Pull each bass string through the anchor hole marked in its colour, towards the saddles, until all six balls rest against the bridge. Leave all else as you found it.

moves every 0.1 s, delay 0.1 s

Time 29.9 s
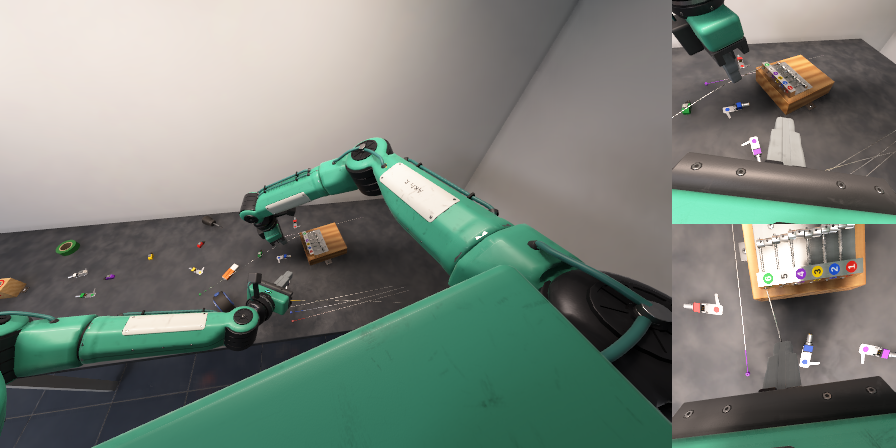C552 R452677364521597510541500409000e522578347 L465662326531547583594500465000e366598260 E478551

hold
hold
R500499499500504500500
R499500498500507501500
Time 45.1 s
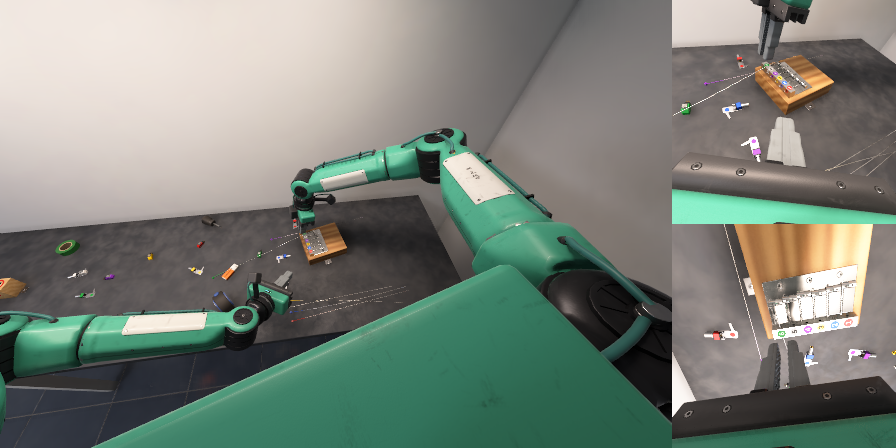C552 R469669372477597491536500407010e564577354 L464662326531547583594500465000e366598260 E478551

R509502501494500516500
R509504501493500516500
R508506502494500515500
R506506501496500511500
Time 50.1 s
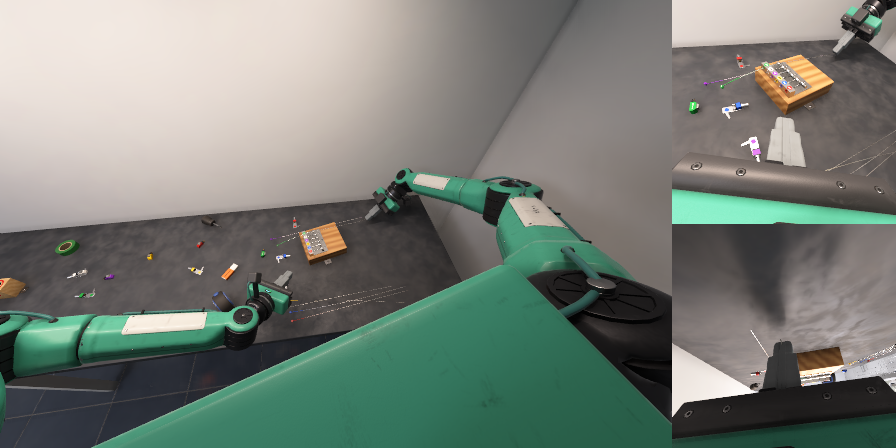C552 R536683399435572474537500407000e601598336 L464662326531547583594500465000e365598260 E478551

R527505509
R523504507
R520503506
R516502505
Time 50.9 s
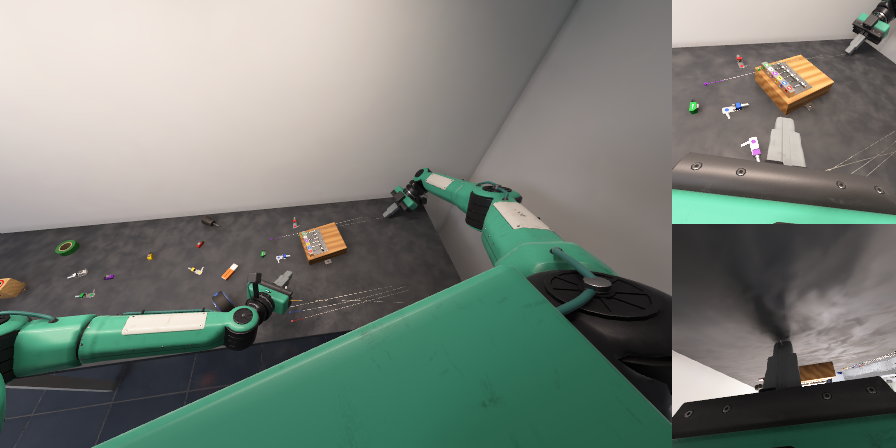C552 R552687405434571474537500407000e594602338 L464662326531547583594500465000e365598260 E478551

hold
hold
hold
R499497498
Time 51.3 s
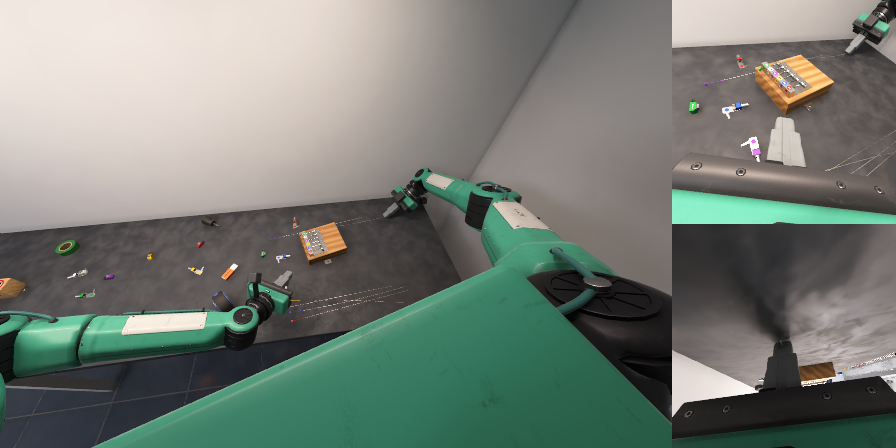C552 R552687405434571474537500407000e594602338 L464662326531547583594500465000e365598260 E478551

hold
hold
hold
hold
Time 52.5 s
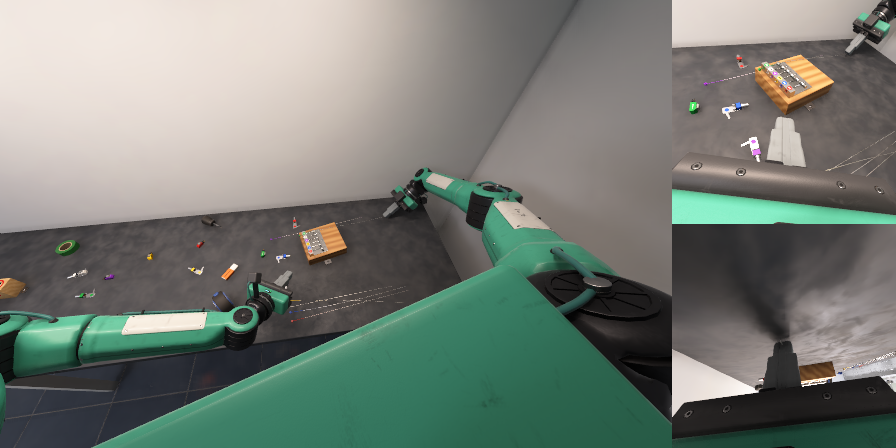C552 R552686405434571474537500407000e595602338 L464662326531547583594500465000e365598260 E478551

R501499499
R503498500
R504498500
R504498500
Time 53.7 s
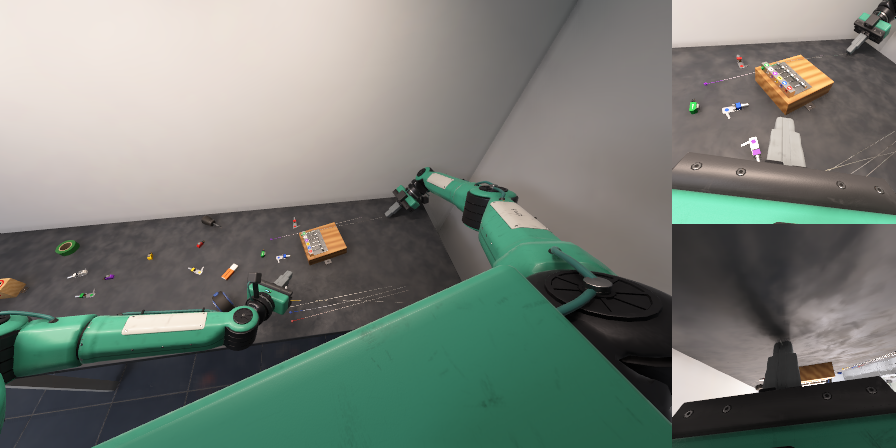C552 R554686406434571474537500407000e593602338 L464662326531547583594500465000e365598260 E478551

hold
hold
R497497498501500498500
R494494498502501495500
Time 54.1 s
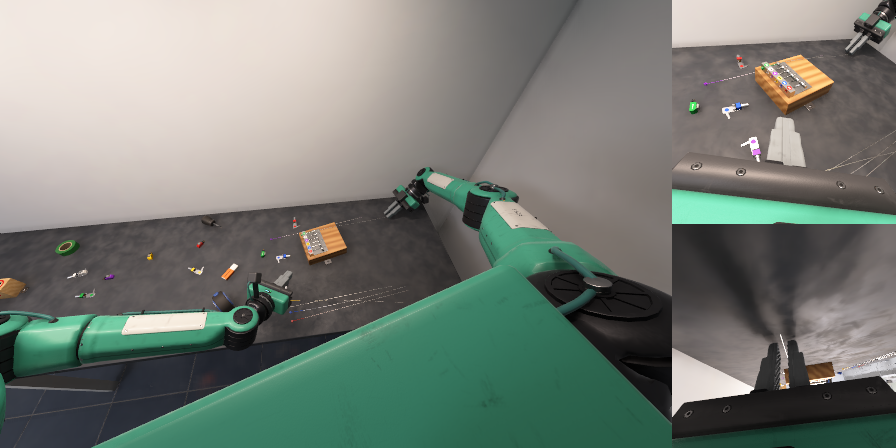C552 R554686406434571474537500407010e594602338 L464662326531547583594500465000e365598260 E478551

R491490497504501491500e521482499
R487488496505501487504e521476501
R483486496506501485500e516475502
R480486496506502484497
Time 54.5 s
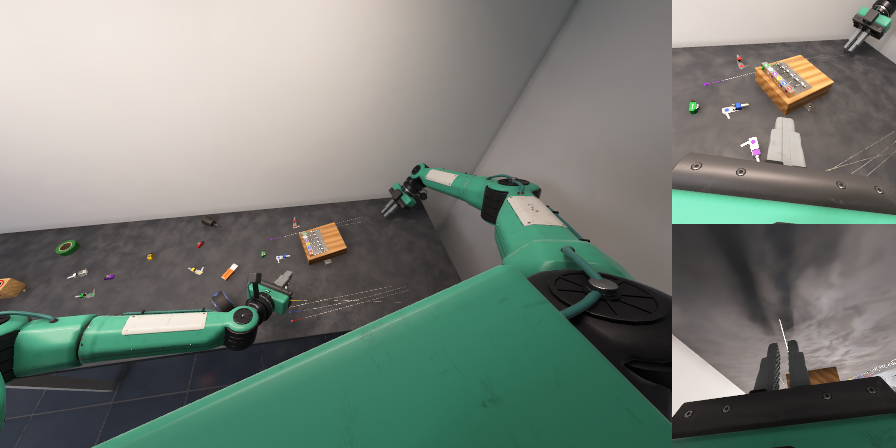C552 R549683405446582479535499406014e604592338 L464662326531547583594500465000e365598260 E478551

R478490497506502484500
R476495497506501484500
R474497496506501484500
R474498496505502484500
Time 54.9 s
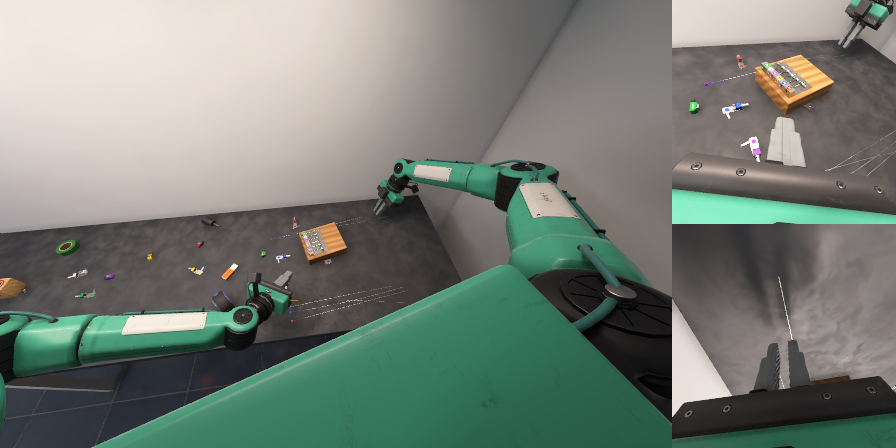C552 R539680404467594489533500406011e602585341 L464662326531547583594500465000e365598260 E478551

R474498495505502484500
R473498495505501484500e469490517
R472499496505501484500
R472500496505501485500
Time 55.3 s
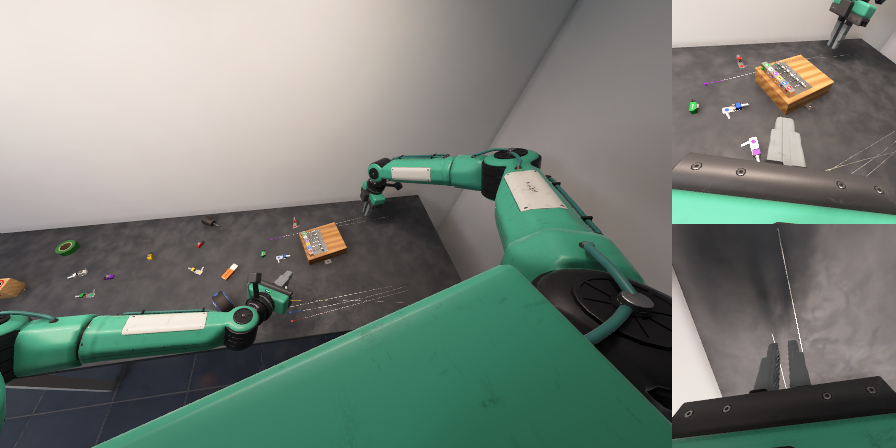C552 R527679402491599496531499405011e590580348 L464662326531547583594500465000e365598261 E478551

R473506495504501489500
R475511495503501493500
R482511496
R489508497500500499500
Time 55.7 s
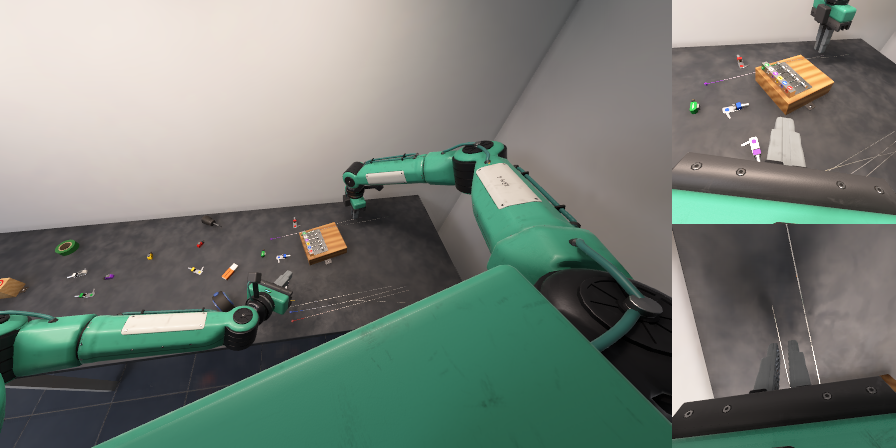C552 R516683400505600502529500404011e578582351 L464662326531547583594500465000e366598260 E478551

R495505497
R498501498
hold
hold
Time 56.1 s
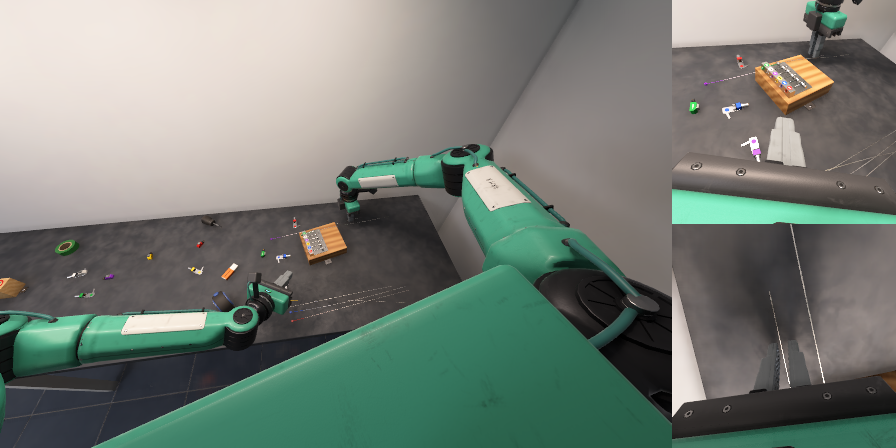C552 R514685400506600501529500404011e576584351 L464662326531547583594500465000e366598260 E478551

hold
hold
hold
R501499500
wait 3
R498501499
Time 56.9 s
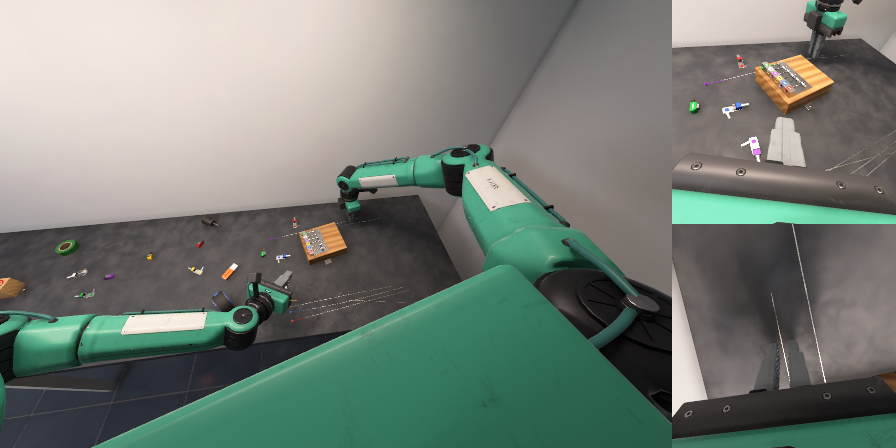C552 R514685400506600501529500404011e576584351 L464662326531547583594500465000e366598260 E478551

R497504499
R497507499
R498507500501499500500
R499505499
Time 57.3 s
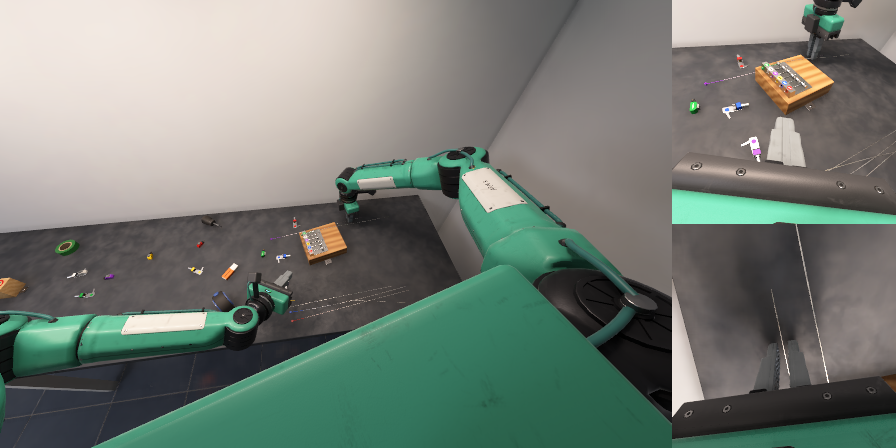C552 R513688401506600502530500405011e574586351 L464662326531547583594500465000e366598260 E478551

R500503499
R500502499
hold
hold
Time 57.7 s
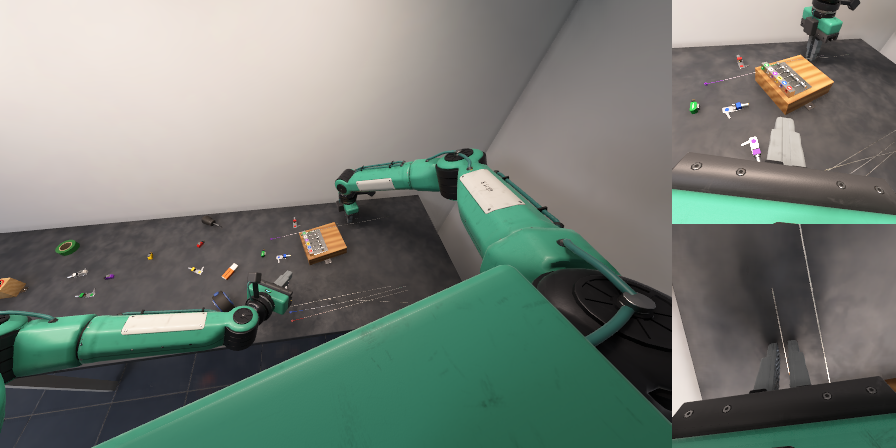C552 R513689401506600502530500405011e574586351 L464662326531547583594500465000e365598261 E478551

R500502499500500500489
hold
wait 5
R501500498
R501498498e496497502
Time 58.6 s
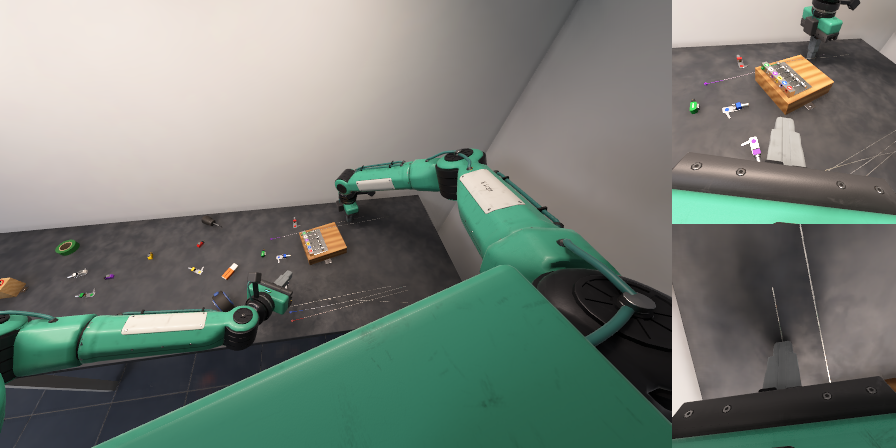C552 R513689401506600502530500405000e574586351 L464662326531547583594500465000e365598261 E478551

R500493498
R499486496
R498479494
R498476493
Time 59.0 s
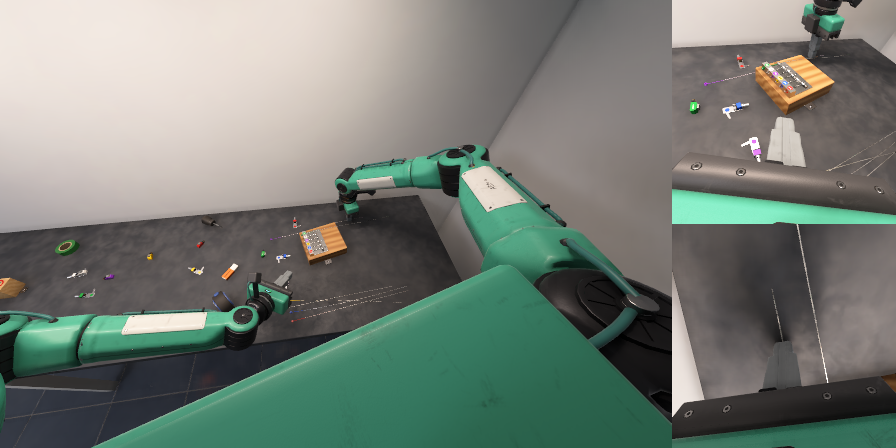C552 R513685400506600502530500405000e576582351 L464662326531547583594500465000e366598260 E478551

R499480493
R498486494
R499493496
hold
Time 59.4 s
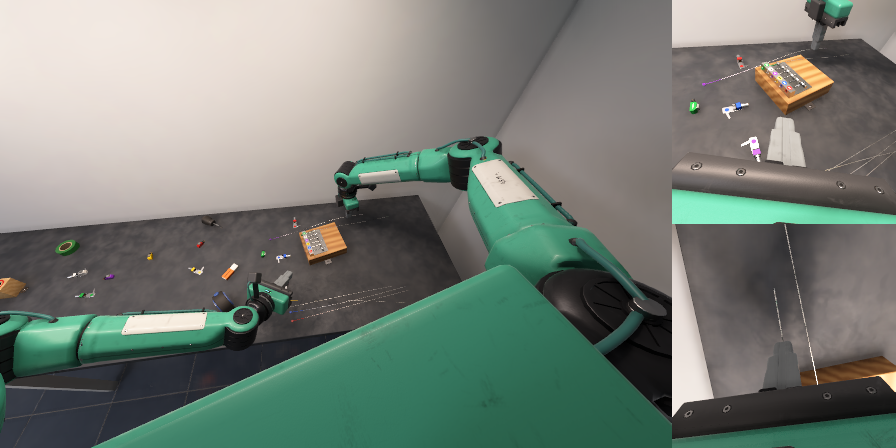C552 R512678397506600502530500405000e579579352 L464662326531547583594500465000e366598260 E478551

hold
hold
R498493498
R496486497
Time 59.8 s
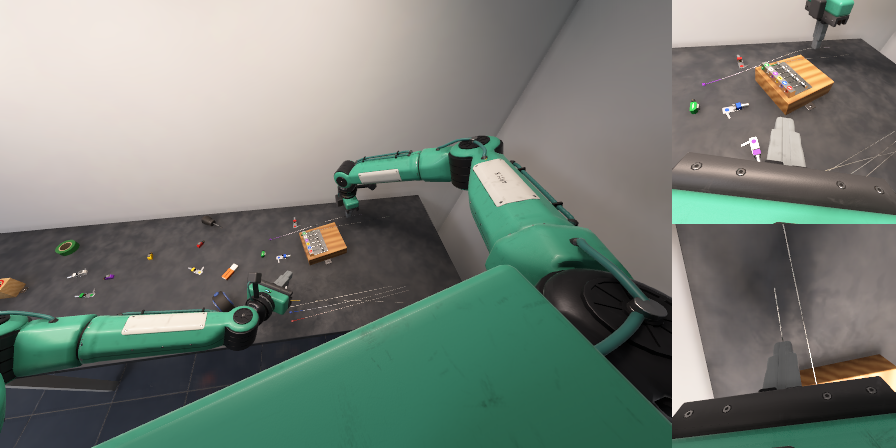C552 R512677397506600502530500405000e579578351 L464662326531547583594500465000e366598260 E478551

R494475496
R491466494e500483503
R488458492500499500500e499477504
R487452491
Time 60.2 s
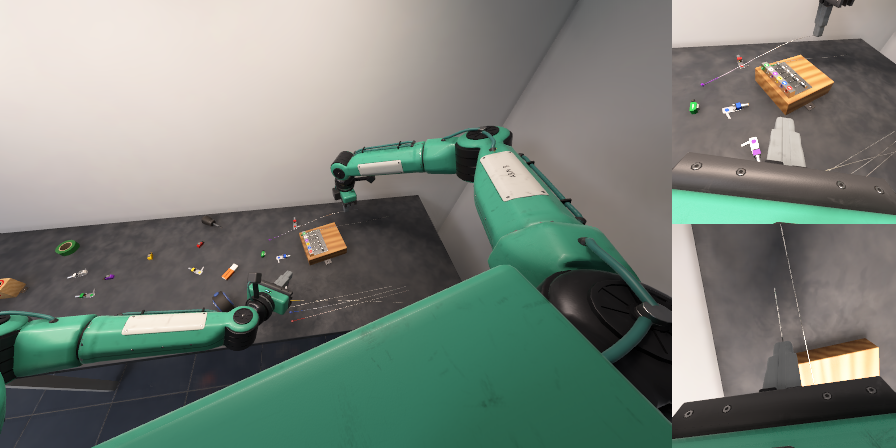C552 R508663395505600502531501405000e580571352 L464662326531547583594500465000e365598260 E478551

R486450490
R485450489499499500500
R484450487499498499500
R482449485e492476503
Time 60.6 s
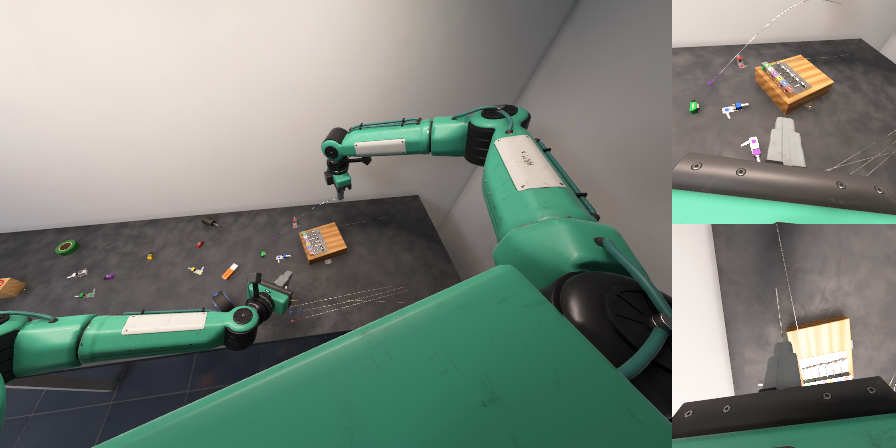C552 R502641391506600502533500405000e581561353 L464662326531547583594500465000e365598260 E478551

R480450482500499499500e490475502 Le501498501
R478452480500498499500e488478502
R475459478500498499500e482483503
R470466475500498499500e478484503
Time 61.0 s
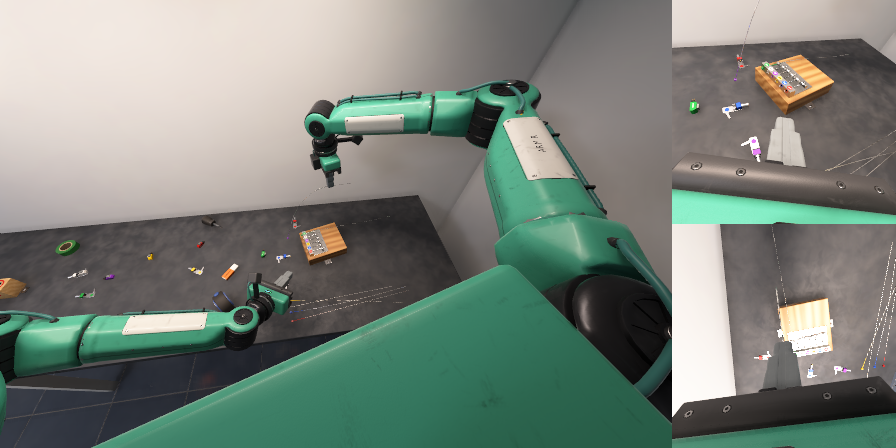C552 R492621383507600503535500406000e576551354 L464662326531547583594500465000e366598261 E478551

R465476471500497499500e470489504
R460485468500497499500e464494504
R456492466501498499500e459495503
R454496466501498499500e455496501
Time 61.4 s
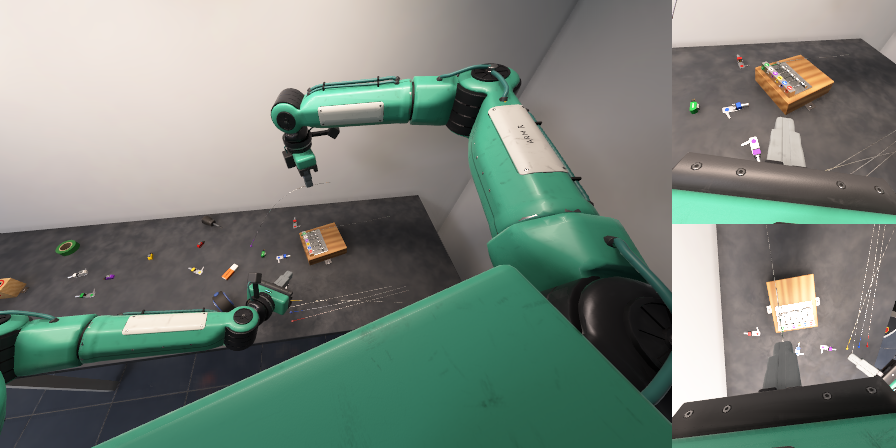C552 R475614369509600504538500408000e562547355 L464662326531547583594500465000e366598261 E478551

R451499466e451501500
R449501467500499500500e446502497
R448504469500498499500
R450507471501498498500
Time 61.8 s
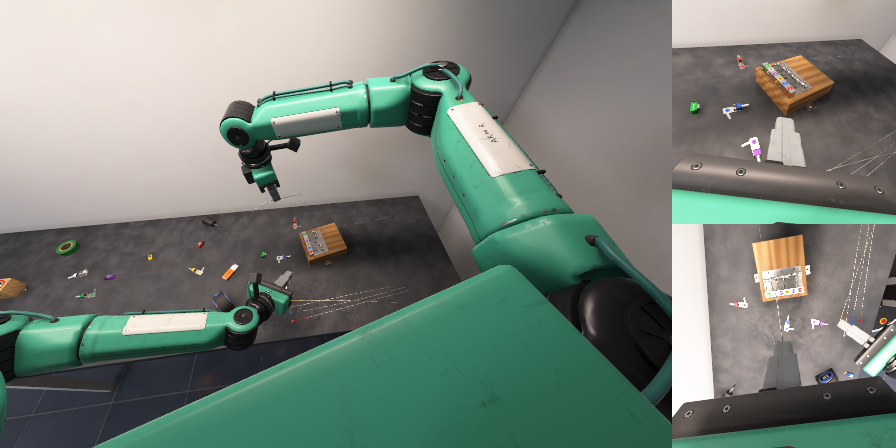C552 R453614355511599504541499409000e539547354 L465662326531547583594500465000e366598261 E478551

R454508473502497498500
R459510477502495497500e451507485
R467515482502495496500e456508484
R474520485503495497500e463511485
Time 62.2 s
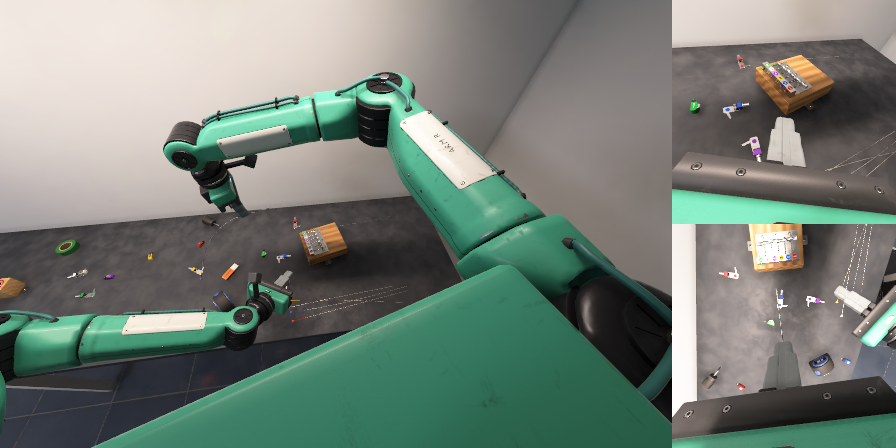C552 R434620345516598507546499411000e518550348 L465662326531547583594500465000e366598261 E478551

R484527490502496498500e475516489
R493531496501498499500e484518493
R504534502
R513535506
